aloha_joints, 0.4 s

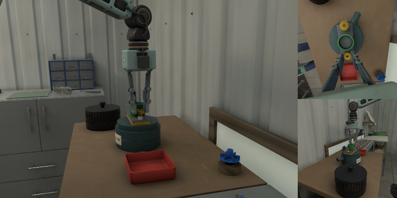R joints -4 31 15 82 -8 69 -79, 559 134 149, 0 0 -100, 99 16 0, 28. Torso joints 278. Camera 409 -653 326, 22 96 -19, 97 -23 -2
[-0.063, 0.532, 0.268, 1.433, -0.142, 1.197, -1.385, 0.20, 0.278]

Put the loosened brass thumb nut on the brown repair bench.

[-0.031, 0.535, 0.317, 1.426, -0.169, 1.211, -1.603, 0.16, 0.278]
